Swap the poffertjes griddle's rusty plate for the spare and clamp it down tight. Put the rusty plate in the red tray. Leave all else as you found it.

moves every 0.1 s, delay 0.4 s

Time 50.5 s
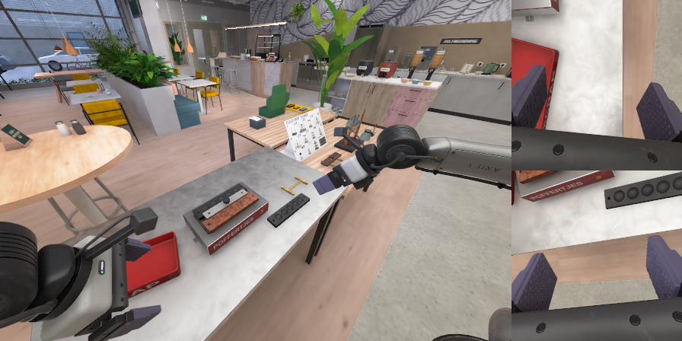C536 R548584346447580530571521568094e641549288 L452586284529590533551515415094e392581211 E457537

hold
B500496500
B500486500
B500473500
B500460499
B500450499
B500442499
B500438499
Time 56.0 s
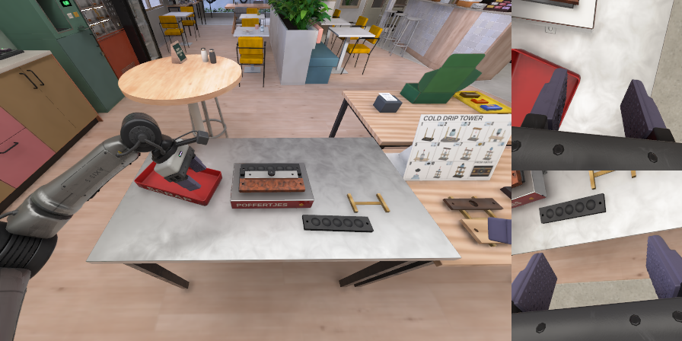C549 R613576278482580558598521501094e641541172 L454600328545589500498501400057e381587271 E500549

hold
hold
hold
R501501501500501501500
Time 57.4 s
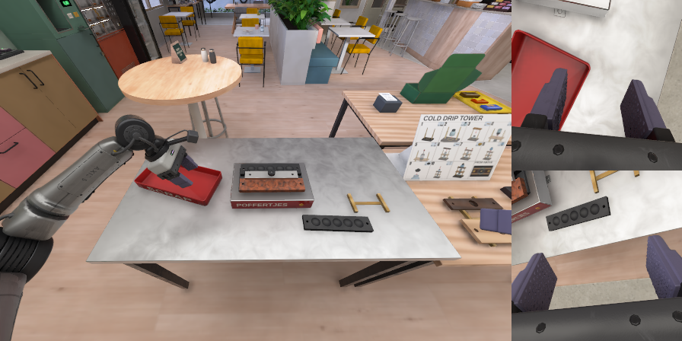C549 R615580284477579557594534491094e646550180 L449602331545589500500500400057e381587271 E500549

R495521528492509514500e506529535
R492522531491509513500e504529538
R488524532489509513500
R483525534488508513500
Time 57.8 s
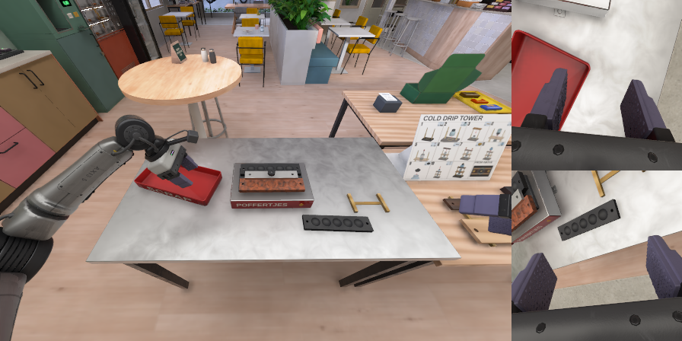C549 R616587293469578554584549477094e650561191 L449602332545589500500500400057e380587271 E500549

R477525536487508512500e494526549
R472524536486508510500e490522550
R468523536485508508500e486519551
R463523536485508507500e481518554
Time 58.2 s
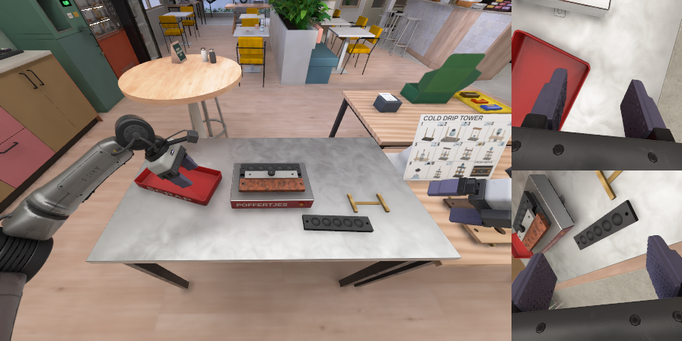C549 R612597307459578547568560459094e651574210 L449602332545589500500500400057e381587271 E500549

R459521535485507505500e477513554
R455520533484507503500e473510553
R453516531484507501500e468507554
R451514528485507499500e465504551
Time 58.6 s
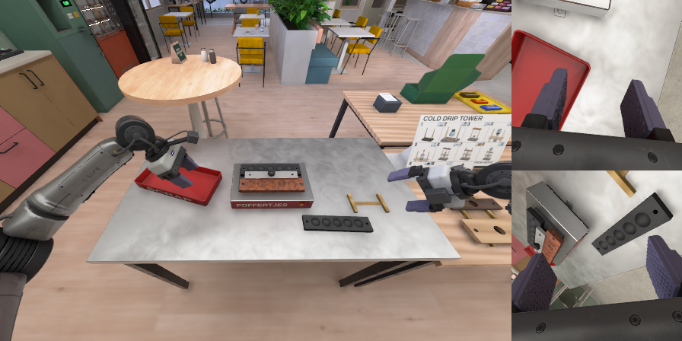C549 R599607323452581535553558438094e644583233 L449603331545589500500500400057e381587271 E500549

R450511525486507497500e463500547
R449509523487507496500e460496545
R450506520488507494500e458493542
R451503517489507492500e456490539
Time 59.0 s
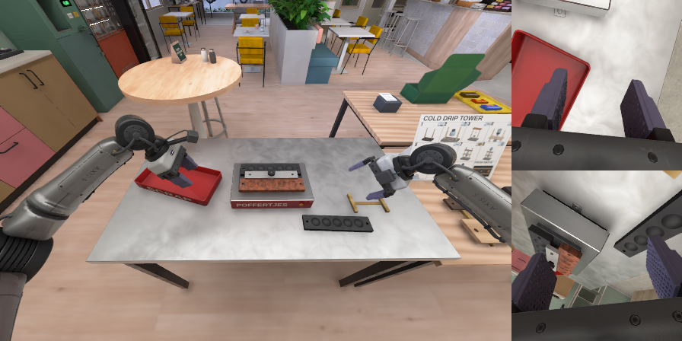C549 R580615337452585519544543421094e631586256 L449602332545589500500500400057e381587271 E500549

R452501515490507491500e455488534
R454499512492507491500e456489529
R457497510494507490500e457486525
R461496508495507490500
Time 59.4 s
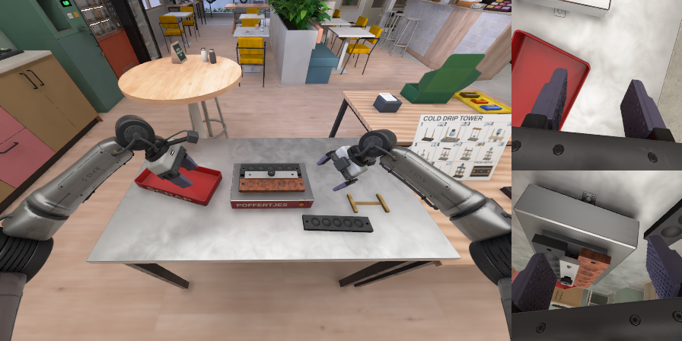C549 R558619346460591507537523410094e613584274 L449603332545589500500500400057e381587271 E500549

R464494506497507490500
R466494505498507490500
R469494504499507490500
R473493503500506491500e468486509 Le500499500
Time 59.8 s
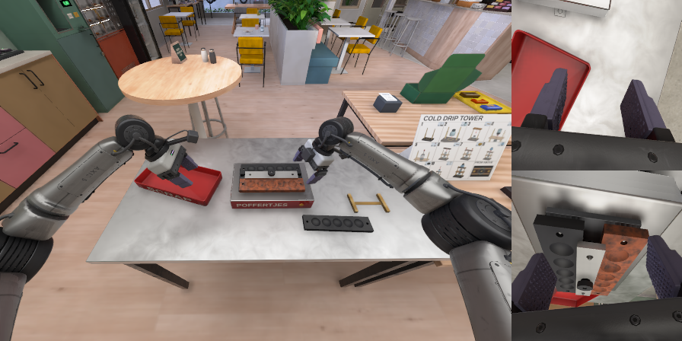C549 R538618352474596499529507405094e594578285 L449602331545589500500500400057e381587271 E500549

R477493502500505492500e473487505
R481493501500505494500e476489504
R484495500501504495500
R488496500501503495500
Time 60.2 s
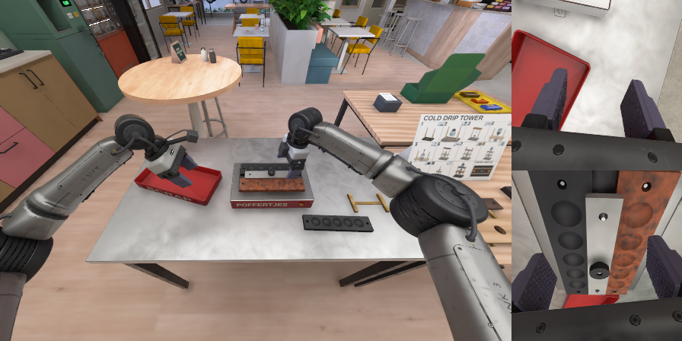C549 R524615354488599498520501402094e578572291 L449602332545589500500500400057e381587271 E500549

R491495500501503496500
R493498501
hold
hold
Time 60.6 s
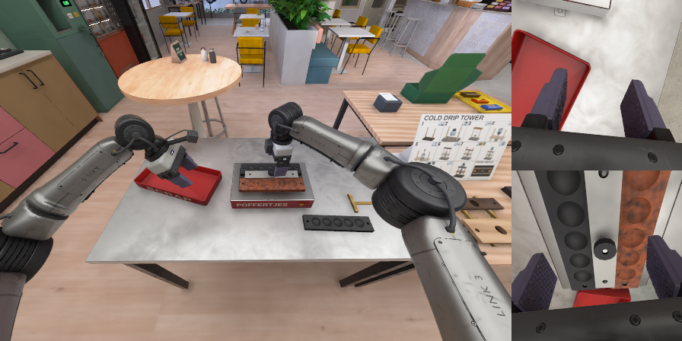C549 R516612354497600499513500401094e570568292 L449602331545589500500500400057e381587271 E500549

hold
hold
R499504496500500500460
R499510493500500500460
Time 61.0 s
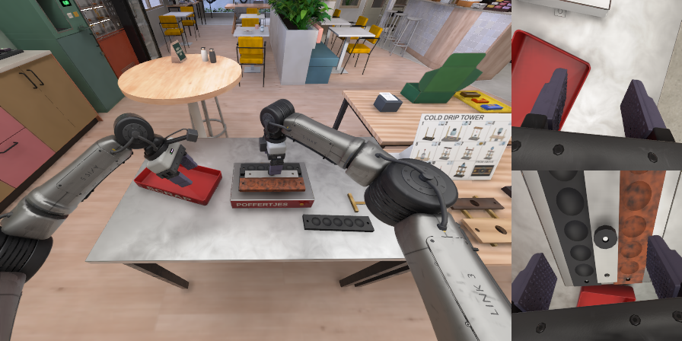C549 R514611354500600500511500401094e567567292 L449601331545589500500500400057e381587271 E500549

R500519494500500499460
R500525496500500500460
R499522498500500500466
R500515499
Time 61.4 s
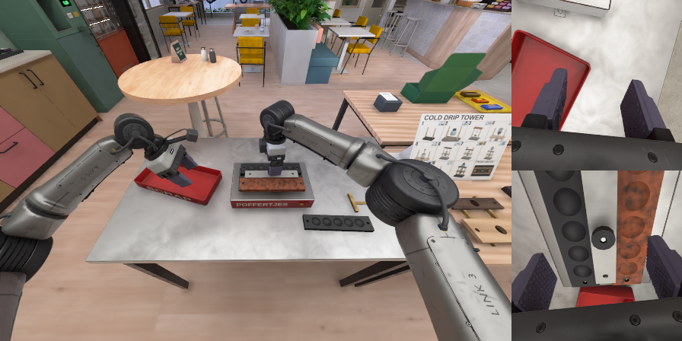C549 R514614352500600500511500401084e569568292 L449601331545589500500500400057e381587271 E500549

R500507500
hold
hold
hold
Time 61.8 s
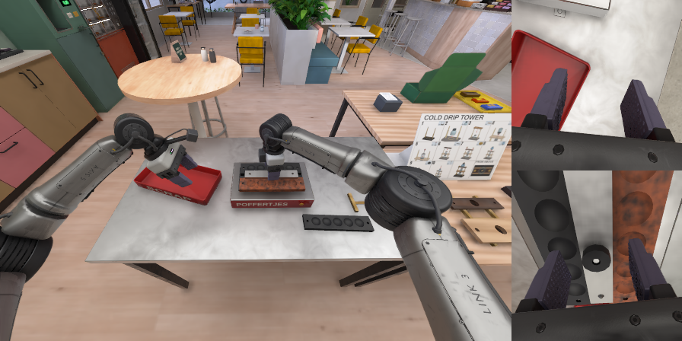C549 R513622352500600500511500401052e569573292 L449601331545589500500500400057e381587271 E500549

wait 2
R500500500500500500460
R500500500500500500460
R500501500500500500460
R500501500500500500460
R500500500500500500466
hold
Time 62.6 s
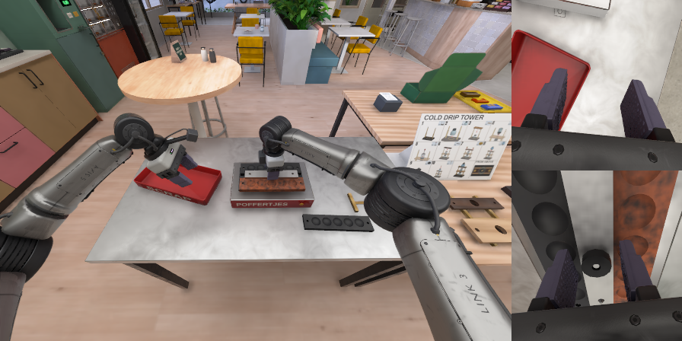C549 R514622352500600500511500401044e570573292 L449601332545589500500500400057e381587271 E500549

hold
hold
R500500500
hold
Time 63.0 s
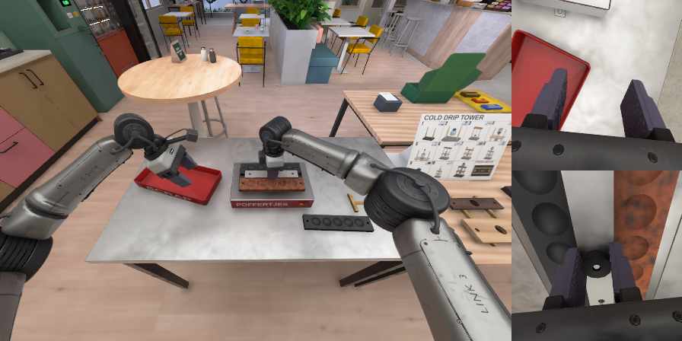C549 R514623352500600500511500401027e570573292 L449601331545589500500500400057e381587271 E500549

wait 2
R500501500500494500500
R500501500500482500500
R500501500500469500500
R500501500500457500500
R500500500500450500500
R500500500500448500500
R500500500500449500500
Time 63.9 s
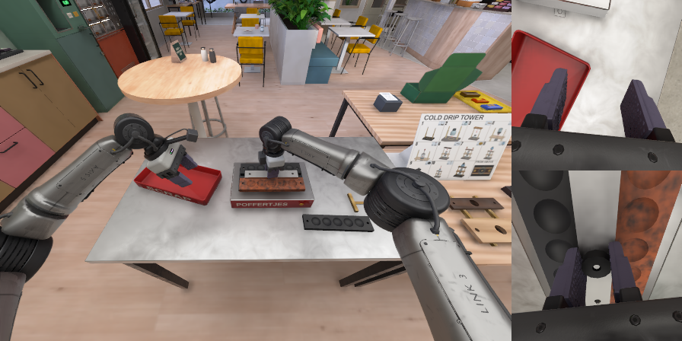C549 R514623352500600500528500404027e570573292 L449601332545589500500500400057e381587271 E500549

R500501500500449500500 L500500500
R500501500500448500500
R500501500500448500500
R500500500500448500500
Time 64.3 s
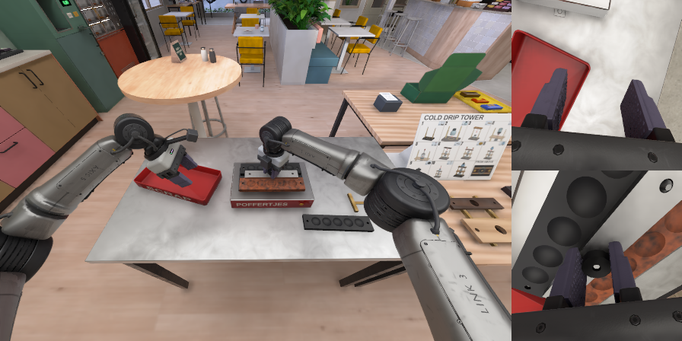C549 R514623352500600500585500448027e570573292 L449601332545589500500500400057e381587271 E500549

R499500500500448500500
R499500500500448500500
R499501500500448500500
R499501500500449500500
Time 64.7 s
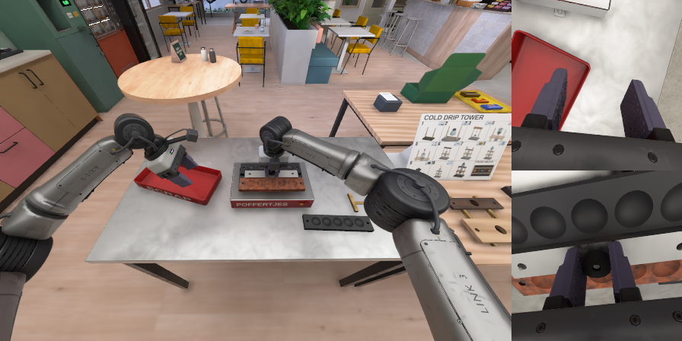C549 R514623352500600500595500531027e570574292 L449601332545589500500500400057e381587271 E500549

R499501500500448500500
R499501500500448500500
R499500500500448500500
R499500500500448500500
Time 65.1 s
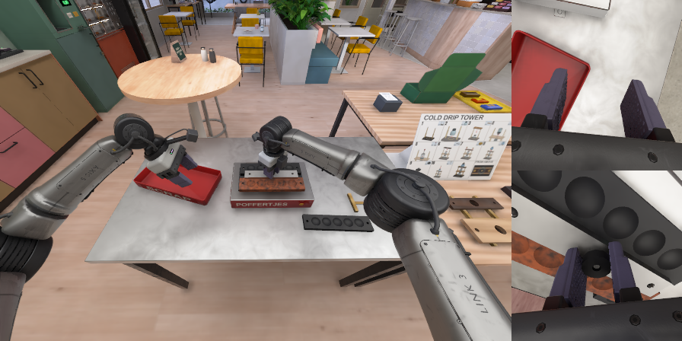C549 R514622352500600500555500584027e570574292 L449601332545589500500500400057e380587271 E500549

R499500500500448500500
R499500500500448500500
R499501500500449500500
R499501500500449500500
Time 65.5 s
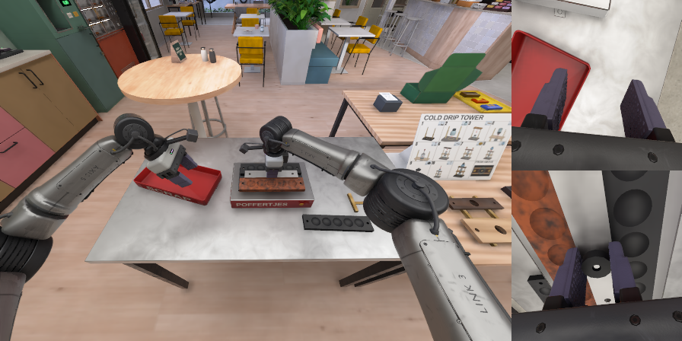C549 R514622352500600500481500598027e570574292 L449601331545589500500500400057e380587271 E500549

R499501499500448500500
R499501499500453500500
R499501499500463500500
R499501499500475500500
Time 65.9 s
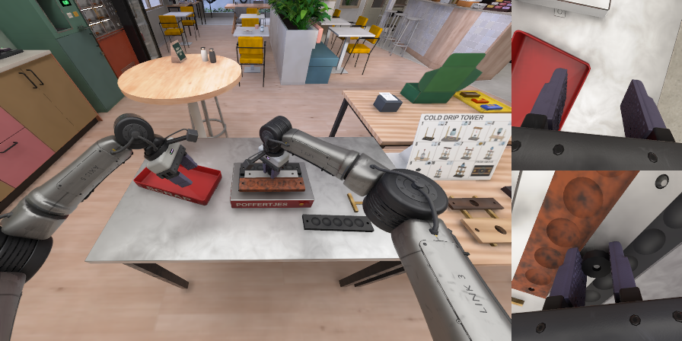C549 R514622352500600500418500557027e569574292 L449601332545589500500500400057e381587271 E500549

R499501499500489500500
hold
hold
R500501499500500500511
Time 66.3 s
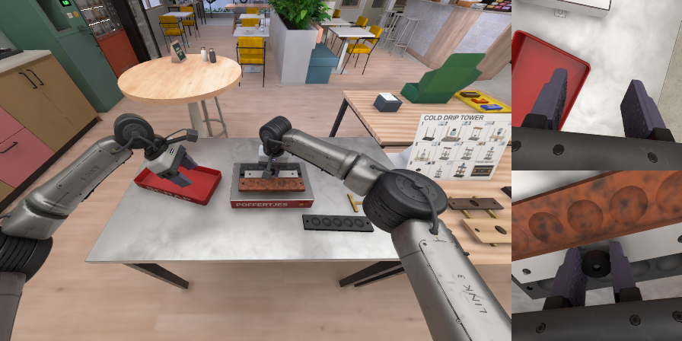C549 R514622352500600500400500498027e569574292 L449601332545589501500501400057e381587271 E500549

hold
hold
hold
hold
R500499501
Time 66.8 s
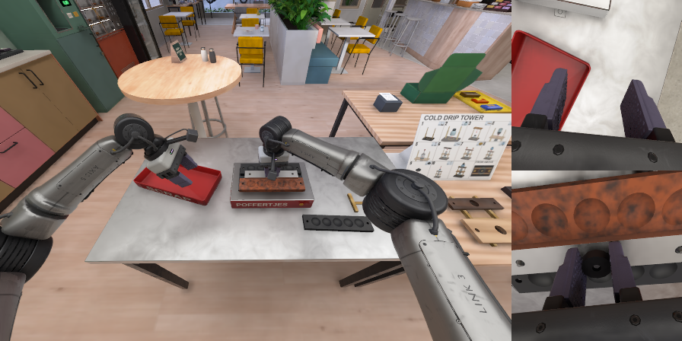C549 R514623352500600500400500492034e570574292 L449601331545589501500500400057e380587271 E500549

R500499501500507500500
R500500500500518500500
R500500500500531500500
R500500500500543500500
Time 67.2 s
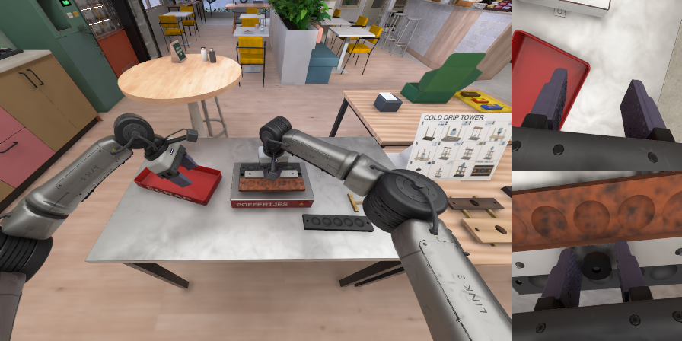C549 R514623352500600500400500492038e570574292 L449601332545589500500500400057e381587271 E500549

R500500500500550500500
R500500500500552500500
R500500500500553500500
R500500500500553500500
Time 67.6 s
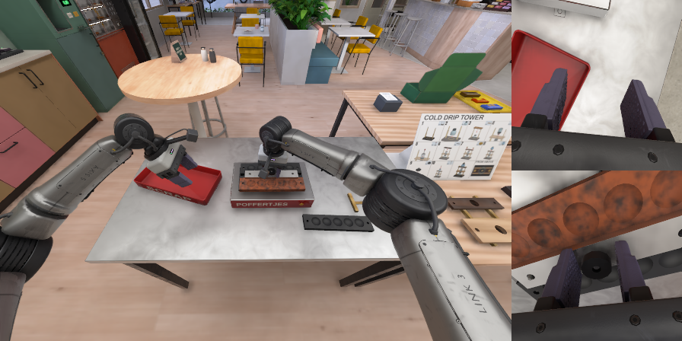C549 R514623352500600500410500544038e569574292 L449601332545589500500500400057e381587271 E500549

R500500500500552500500
R500500500500552500500
R500500500500552500500
R500500500500552500500
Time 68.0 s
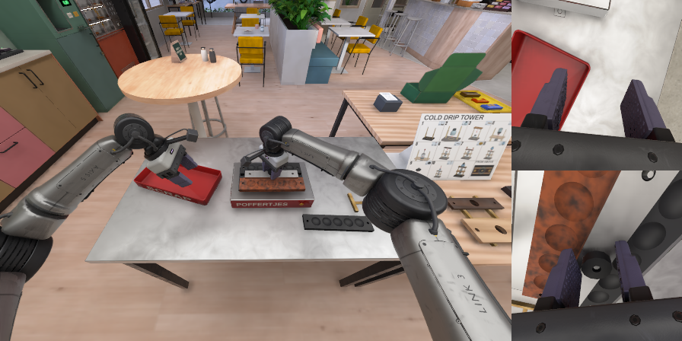C549 R514623352500600500458500591038e569574292 L449601331545589500500500400057e381587271 E500549

R500500500500552500500
R500500500500552499500e500495500
R500500500500552499500
R500499500501553500500
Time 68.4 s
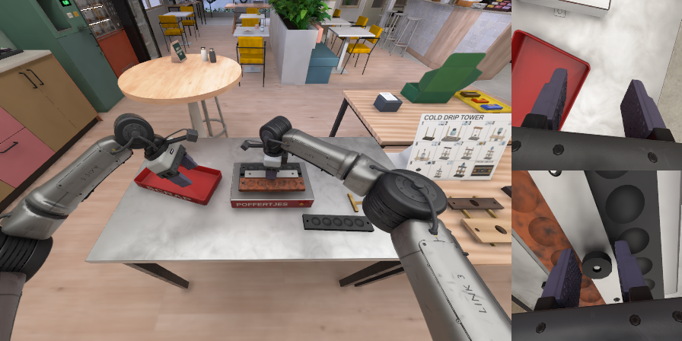C549 R514622352500600500534500594038e570575292 L449601331545589500500500400057e381587271 E500549

R500500500500553500500
R501500500500552500500
R500500500500552500500
R500500500500552500500
